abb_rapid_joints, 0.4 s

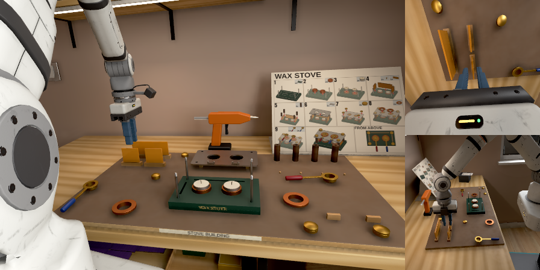R joints -26 42 91 0 47 107, 593 256 102, 0 0 -100, -99 -14 0, 20. Torso joints 587. Base. Camera -13 -204 329, 90 33 -30, 32 -94 -6
MoveAbsJ [-25.6,41.7,91.4,0.1,46.6,107.3], vmax, fine, tool0;
g_MoveTo 19.7;
Set_torso [586.7];
Set_base [0.0,0.0,0.0];

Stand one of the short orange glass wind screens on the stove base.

MoveAbsJ [-25.6,43.5,91.8,0.1,44.4,107.3], vmax, fine, tool0;
Set_base [-0.1,0.0,0.0];
